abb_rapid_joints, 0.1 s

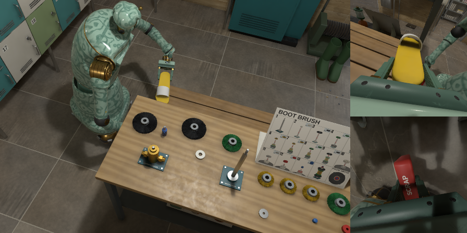R joints 28 27 -64 63 56 -26 -148, 300 -158 171, 1 39 -92, -1 -92 -39, 34. L joints 42 47 -39 123 102 -54 145, 488 60 607, 10 -90 -43, -99 -11 1, 73. Torso joints 24. Base. Camera 742 -1211 1994, -7 57 -82, 98 21 6
T_ROB_R: MoveAbsJ [27.7,27.2,-64.3,62.8,56.4,-26.3,-148.0], vmax, fine, tool0;
T_ROB_R: g_MoveTo 34.1;
T_ROB_L: MoveAbsJ [42.3,46.5,-39.4,122.9,102.1,-53.9,145.3], vmax, fine, tool0;
T_ROB_L: g_MoveTo 72.7;
Set_torso [24.1];
Set_base [0.0,0.0,0.0];

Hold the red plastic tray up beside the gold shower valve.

T_ROB_R: MoveAbsJ [27.7,27.2,-64.4,62.9,56.6,-26.2,-148.1], vmax, fine, tool0;
T_ROB_R: g_MoveTo 24.8;
T_ROB_L: MoveAbsJ [45.3,41.2,-41.5,118.3,95.8,-53.0,149.1], vmax, fine, tool0;
T_ROB_L: g_MoveTo 65.0;
